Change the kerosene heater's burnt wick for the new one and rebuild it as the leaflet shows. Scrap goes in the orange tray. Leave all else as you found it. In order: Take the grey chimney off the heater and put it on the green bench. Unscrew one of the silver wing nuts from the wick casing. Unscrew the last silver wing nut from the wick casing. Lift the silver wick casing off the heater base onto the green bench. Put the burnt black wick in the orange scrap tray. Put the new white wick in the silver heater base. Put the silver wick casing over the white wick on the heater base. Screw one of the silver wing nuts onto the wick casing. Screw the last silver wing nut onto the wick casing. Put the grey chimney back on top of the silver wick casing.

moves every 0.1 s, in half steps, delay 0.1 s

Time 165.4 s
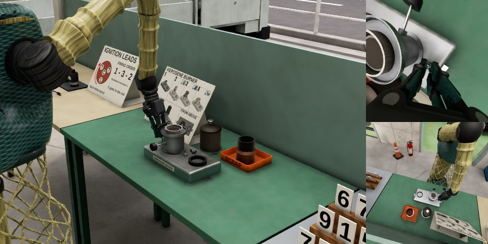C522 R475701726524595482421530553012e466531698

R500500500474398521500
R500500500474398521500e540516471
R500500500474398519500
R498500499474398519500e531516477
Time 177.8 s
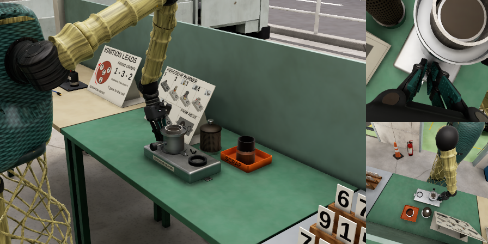C522 R476705726525595482422509438012e484542687

R498498499526600481500
R498500499526598481500e483490513
R498500499526598481500
R498500499526600481500e480490514
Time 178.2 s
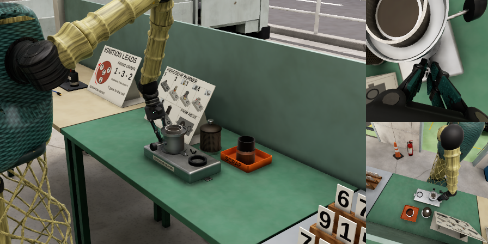C522 R476705725525595482404527509012e480540690

R499498502526600481500
R497500501526598481500e476488519
R497500501527598482500
R500500500527602482500e466488524
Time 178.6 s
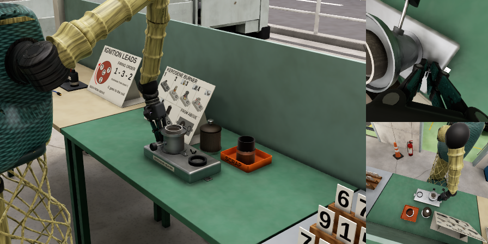C522 R476705725525595482441530575012e474537695

R497492503520578486500
R494478506506530494500e489480496
R494472506500498500500
hold
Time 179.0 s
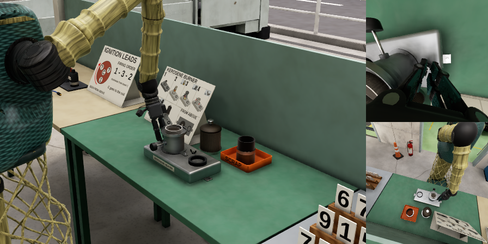C522 R476703726525595481480524595012e470535697

hold
R499500502
hold
hold
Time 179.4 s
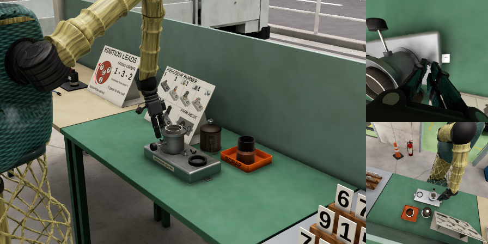C522 R475701726524595482478524595012e470533695

R500500500489456509500
R500500500478414516500e536514476
R500500500474400519500
R500502500474400519500e534516476
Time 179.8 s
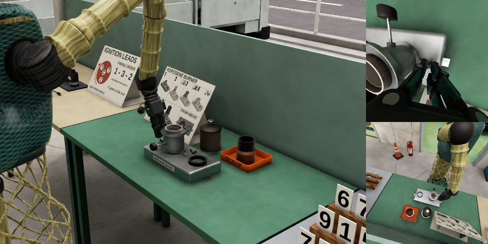C522 R475701726525595482441530575012e476535691

R498500499474400519500
R498498499473402518500e528514480
R499498502473402518500
R500502500474402519500e523514483
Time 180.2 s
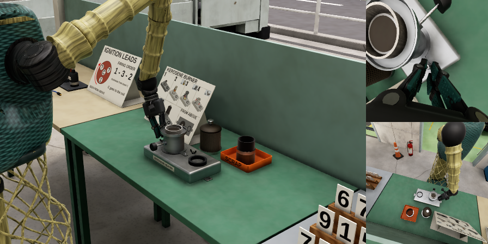C522 R475701726525595481404527509012e481538687

R500502500474402519500
R498500499474402519500e518510485
R497498501474400519500
R500500500474400519500e518512485
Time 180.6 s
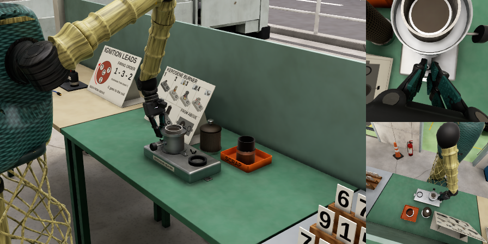C522 R475701726524595482417511446012e484540685

R500500500474402519500
R500500500474402519500e515510486
R500500500474402519500
R498500499474402519500e512510489
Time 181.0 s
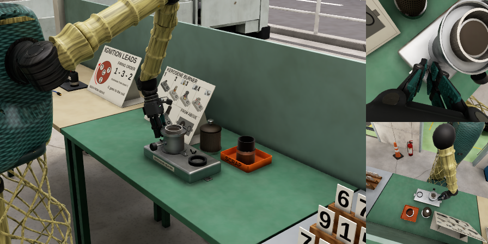C522 R475701726524595482475488404012e488542682

R500506500478416516500
R506520496489454509500
R506526496497486503500
R503516497
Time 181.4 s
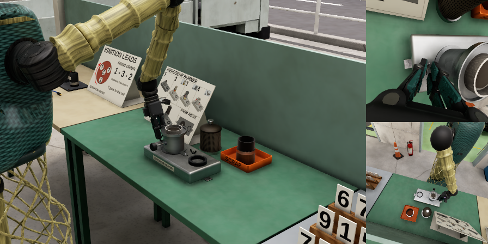C522 R476704726524595482533474409012e490546682

hold
hold
hold
hold
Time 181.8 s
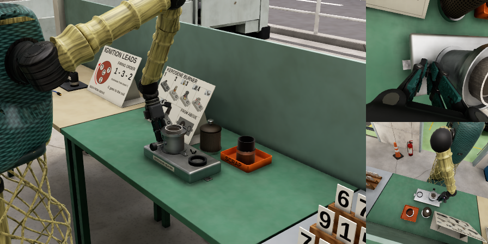C522 R476705725524595482533474409012e490546682

R500500500509540493500e502502501
R500500500520580484500e499500504
R499500502526596481500
R497500501526596481500e491494507
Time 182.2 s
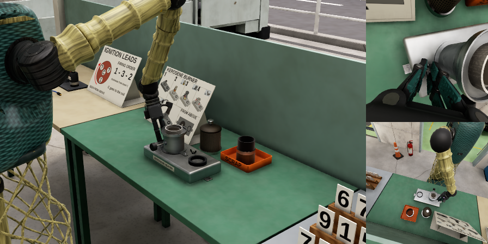C522 R476705725525595481495482402012e489546683

R499500502526596481500
R499500502526596481500e491494507
R500500500526598481500
R498500499526598481500e491494507
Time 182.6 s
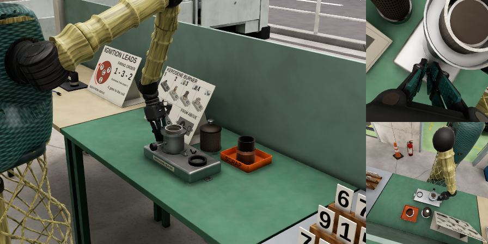C522 R476705726525595482436502423012e488545684

R498498499526596481500
R498498499526596481500e491494507
R498500499525596483500
R498500499525598483500
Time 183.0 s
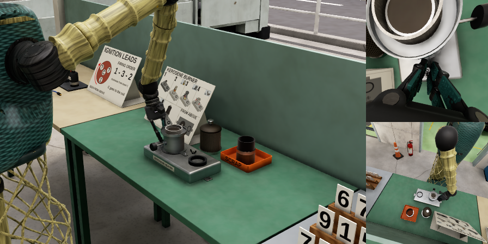C522 R476705726525595482403524495012e485543686

R497500501526598481500e482492515
R497500501524596481500
R497500501526596481500e485492514
R500500500527600482500
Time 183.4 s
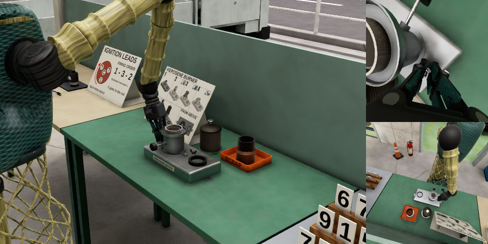C522 R476705726525595481430531564012e481541690

R500502500527602482500e480490516
R499500502526602481500
R499498502526602481500e472488520
R499500502526602479500e472488520
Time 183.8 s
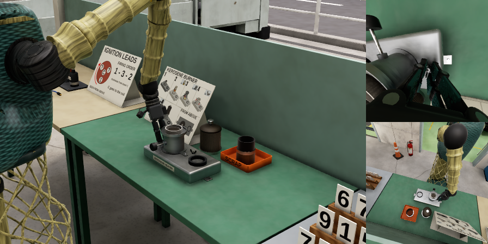C522 R476705726524595481498520598012e475538694

R500500500523586483500
R499500502513546492500
hold
R500500500
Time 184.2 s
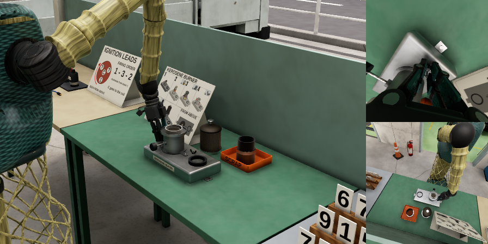C522 R476705726524595482546505589012e472537696

R500500500500500500500
R500500500501502498500
R500500500501508498500
R500498500506520496500e497498503
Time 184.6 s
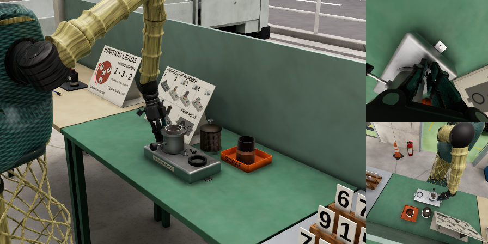C522 R476705725524595482547505588012e471537697

R500498500511542491500
R498500499514552490500e450486535
R496500501509542493500e407482561
R496498501506530494500e394484567
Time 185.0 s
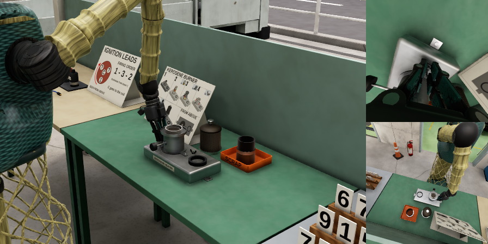C522 R477705725524595482568496573012e466535700

R497498501506526494500e409492555
R498498499506526494500e426496542
R499498497508528494500e433500536
R499498497511542493500
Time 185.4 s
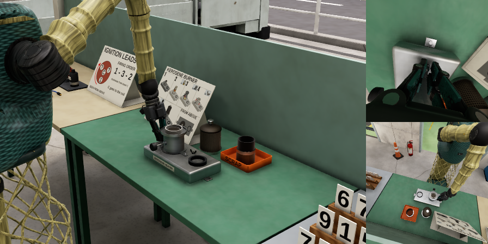C522 R476705726525595482583489554013e444533714

R498498499514558490500
R498500499515566486500
R498500499515562486500
R498500499510540491500
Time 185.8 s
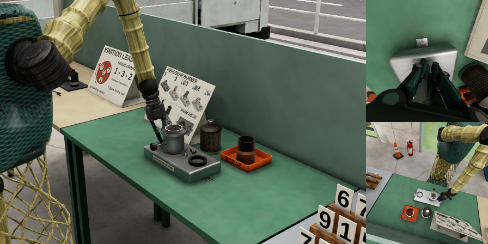C522 R477705726524595482597478514014e428535722

R498500499503516497497
R500500500497490503500e513496494
hold
hold
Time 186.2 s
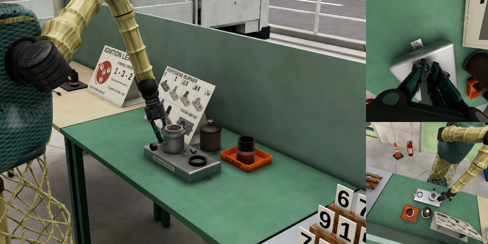C522 R477705726525595481597476506014e427536722

hold
hold
R497494501497488501506
R493488502494476504500e490490499
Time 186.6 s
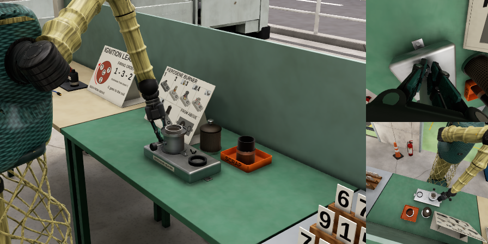C522 R477705726524595481597477510013e428535722

R490474505494476504500e487478494
R487460506495484502500e488466485
R486436510e485444471
R486420510500496500500e487430459
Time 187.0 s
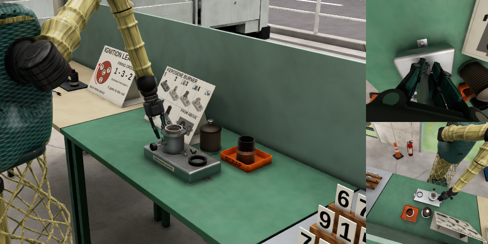C522 R474698727525595481595480525019e424528719

R497418497499494502500
R515424482497490503500
R538428464495482507500
R555430451495476509500
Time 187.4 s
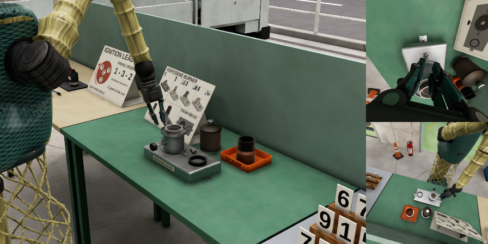C522 R474683726525595482594481529019e425516711

R566440438498472512500e592440400
R572456432499468515500e613452387
R575482431504466518500e624474386
R574504433507466522540e628496388
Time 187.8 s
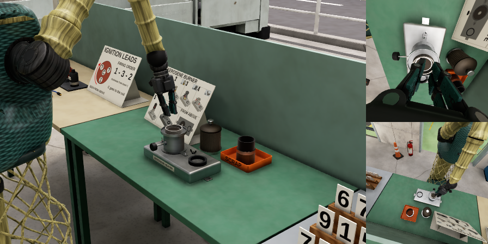C522 R490670712519597486585491552019e450502684

R562522443511470523540e627514391
R549536456513476524540e623530395
R540542463516480522525e620544391
R535546466517482523500e618554384
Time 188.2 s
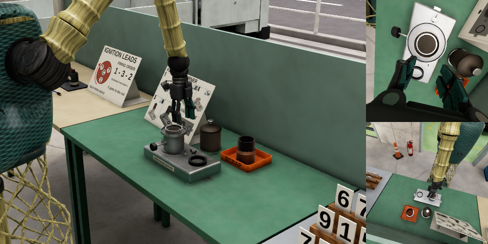C522 R501674701505600496575498567064e470506666

R532552469519484524500e613568381
R529556472519486524500e607580380
R524562479520486522500e601596380
R519568483521488520500e592608382
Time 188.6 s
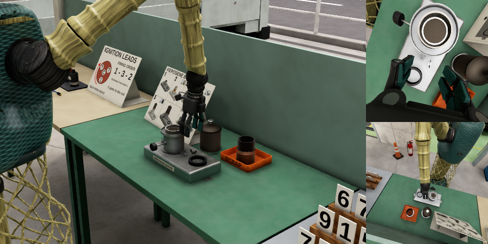C522 R508685695487599510566501575070e494520641

R508562488516492516500e564594419
R499546497e534558469
R494526506e513528498
Re504508501
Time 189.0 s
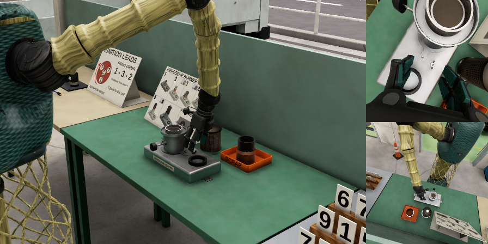C522 R511698692475595519561500579070e508538625

hold
hold
R501500498502500501500
R503502499
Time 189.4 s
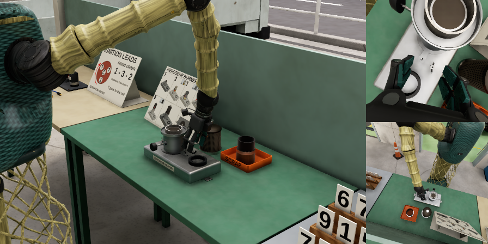C522 R510699693476595519561500579070e509539625

hold
hold
hold
hold
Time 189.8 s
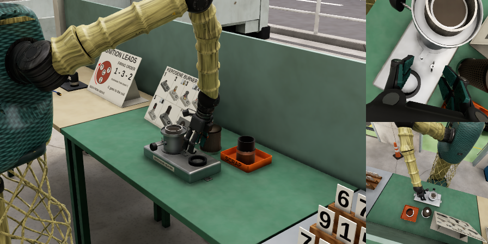C522 R510700693475595519561500579070e509540624

R498498499
R497498501
hold
hold
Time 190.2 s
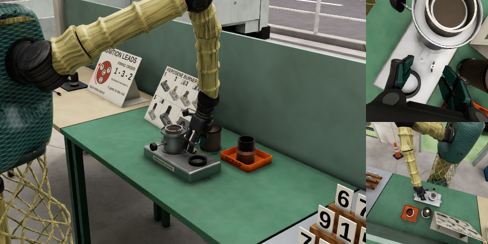C522 R510699693475595519561500579070e509540624

hold
R501508511500500500460
R501514522498500499460
R500520525498500499460
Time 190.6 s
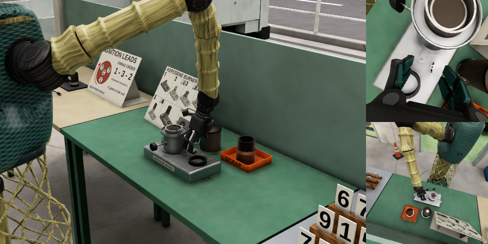C522 R510700693475595519561499579068e509540625

R498524523500500500469
R498526512
R501522503
R500510500
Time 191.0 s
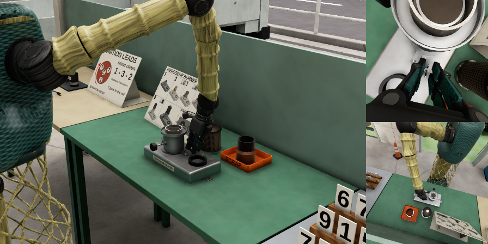C522 R510705698475595519561500579018e510545630

R497502501
hold
R498500499500500500482
hold
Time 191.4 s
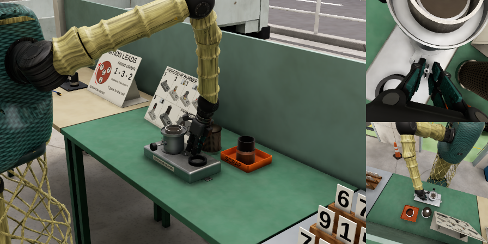C522 R510707698476595519561500579018e511546631

hold
hold
hold
R497502501
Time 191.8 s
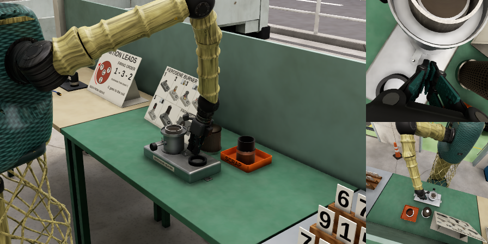C522 R511706697476595519561500579002e511546631

hold
hold
R497486501
R496470501
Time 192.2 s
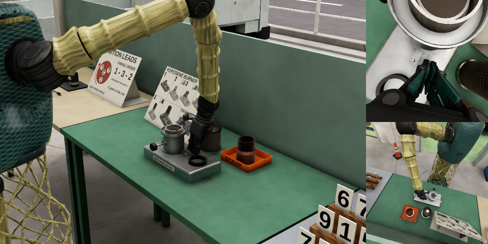C522 R511706698476595519561500579002e511546631

R487466494
R477474486
R467486480
R465494479
